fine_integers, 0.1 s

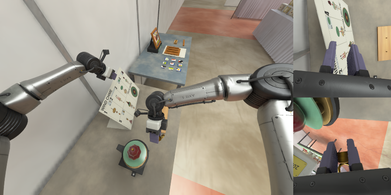R 354 -58 290, -60 5 -80, 70 -45 -55, 21. L 725 160 353, 46 -30 -84, -54 -84 0, 25. Base. Camera 234 -7 750, 60 -6 -79, -9 -100 0
35374,-5800,28966,-22892,-13771,7224,2106,72538,16050,35268,27494,-8097,8158,2456,0,0,0

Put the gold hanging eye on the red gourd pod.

35217,-5510,29254,-23301,-12796,7416,1230,72541,16045,35277,27494,-8096,8159,2456,2,0,0
